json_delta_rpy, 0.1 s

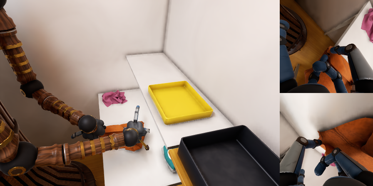R 635 -27 829, 38 66 -65, -89 45 -5, 49, tips 0 -34 178, -26 0 113, 0 34 180, -139 0 161. L 387 34 824, 11 52 -85, 7 85 52, 17, tips 0 31 177, 139 0 161, 0 -5 176, 26 0 113. Camera 395 -660 1615, 30 75 -59, 94 -35 3

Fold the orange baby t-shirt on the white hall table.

{"right": {"grip": 0.26, "middle": {"middle_x": 0.0, "middle_y": -0.5, "middle_z": -1.4}}}
